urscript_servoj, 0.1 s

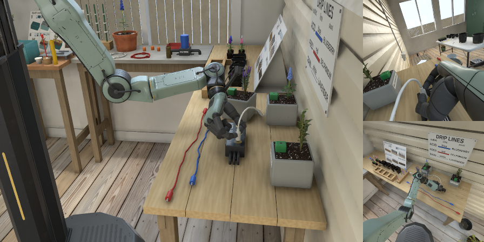R joints 1 21 78 -60 -97 147, 632 -227 869, 50 -58 -65, -75 -66 0, 3, tips 23 39 129, 24 69 131, 8 54 76, -14 52 67. Torso joints 640. Base. Camera 384 -1158 1385, 7 90 -43, 99 -10 -5
servoj([0.0087, 0.3610, 1.3613, -1.0387, -1.6952, 2.5689])
rq_move(249)
set_thumb([0.023, 0.039, 0.129])
set_index([0.024, 0.069, 0.131])
set_middle([0.008, 0.054, 0.076])
set_ring([-0.014, 0.052, 0.067])
set_torso([0.640])
set_base([0.000, 0.000, 0.0000])

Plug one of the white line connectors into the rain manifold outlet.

servoj([0.0097, 0.3514, 1.3708, -1.0366, -1.6796, 2.5595])
rq_move(255)
set_thumb([0.025, 0.053, 0.122])
set_index([0.026, 0.057, 0.125])
set_middle([0.008, 0.054, 0.075])
set_base([0.000, 0.000, -0.0003])
